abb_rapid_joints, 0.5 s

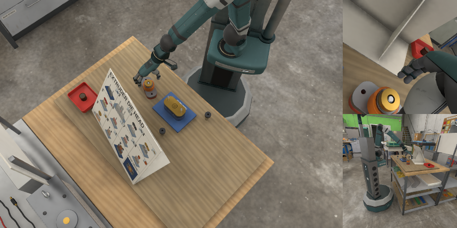R joints 49 5 125 14 5, 389 -345 901, 4 4 -100, 61 -80 0, 82, tips 15 -2 124, 21 95 126, 4 95 125. Torso joints 487. Base. Camera 1040 -69 2137, -38 -9 -92, -27 96 1
MoveAbsJ [48.5,4.6,124.9,13.7,5.3], vmax, fine, tool0;
g_MoveTo 82.3;
Set_thumb [14.8,-1.9,124.2];
Set_index [21.4,95.3,125.5];
Set_middle [4.3,95.4,125.3];
Set_torso [486.6];
Set_base [0.0,0.0,0.0];

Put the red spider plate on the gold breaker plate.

MoveAbsJ [48.7,6.7,126.3,10.1,5.1], vmax, fine, tool0;
g_MoveTo 71.5;
Set_thumb [14.8,4.1,124.2];
Set_index [21.4,90.3,125.5];
Set_middle [4.3,90.4,125.3];
Set_base [-0.1,0.0,0.0];
